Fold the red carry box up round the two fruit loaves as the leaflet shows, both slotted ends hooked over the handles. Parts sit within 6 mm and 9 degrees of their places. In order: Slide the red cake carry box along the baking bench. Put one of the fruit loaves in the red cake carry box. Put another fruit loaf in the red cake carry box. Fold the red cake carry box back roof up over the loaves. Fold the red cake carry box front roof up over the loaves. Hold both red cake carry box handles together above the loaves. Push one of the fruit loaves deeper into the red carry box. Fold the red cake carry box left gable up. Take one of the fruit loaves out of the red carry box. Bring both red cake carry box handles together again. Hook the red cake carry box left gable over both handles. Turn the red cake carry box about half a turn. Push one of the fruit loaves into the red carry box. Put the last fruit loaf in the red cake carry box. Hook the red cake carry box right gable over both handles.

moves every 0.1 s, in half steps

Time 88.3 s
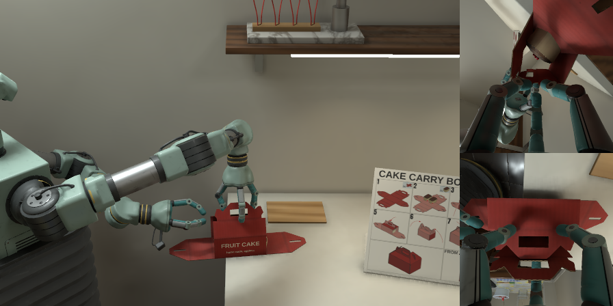C529 R507748606503597477592488463076t500454647i539522647m460523647e476672557 L478753605599514507485592537018t500517647i515491646m485492646e376737655

Ri501501500m501500500
hold
hold
Rm502499500
hold
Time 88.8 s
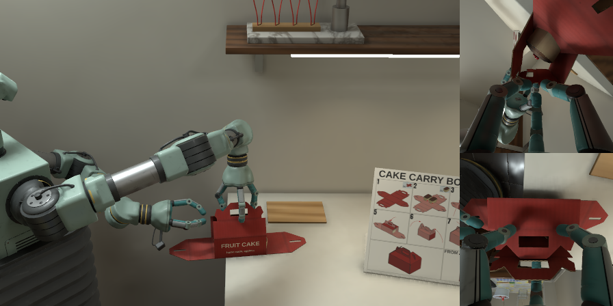C529 R507748606503597477592488463076t500454647i540522647m460523647e476672557 L478753605599514507485592537018t500517647i515491646m485492646e376737655

hold
hold
Ri501501500 L498498502
Rm501500499 L504500506502502500500
L509500511504504500500
Ri501501500 L523502514
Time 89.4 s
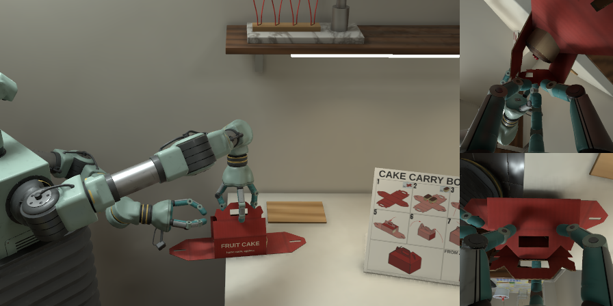C529 R507748606503597477592488463075t500454647i540523647m461523646e476672557 L479753606599514506485591538018t500517647i515491646m485492646e376736656

L535502513
L541502509498502500500
L540500505492500499500e523486486
L530496500478498498500
Ri500502500m500499500 L520494498460494497500
